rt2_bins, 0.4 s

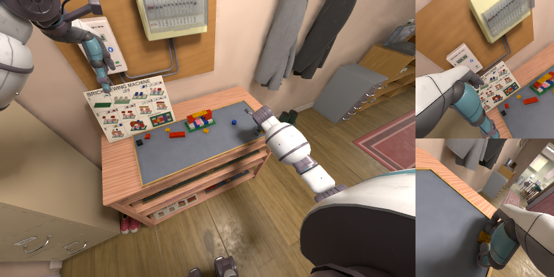R 622 -560 778, 1 0 -100, 29 -96 0, 16, tips 24 32 133, 26 84 135, 9 54 93. L 688 129 1249, 0 0 -100, -100 0 0, 119, tips 22 14 152, 30 -130 154, 6 -130 154. Camera 150 -25 1496, 59 -21 -78, -33 -94 0

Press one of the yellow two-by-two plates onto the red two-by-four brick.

0 128 128 128 128 128 128 231 128 129 127 128 126 127 128 128 125 128 128 128 128 128 128 0 128 128 128 128 128 128 128 128 128
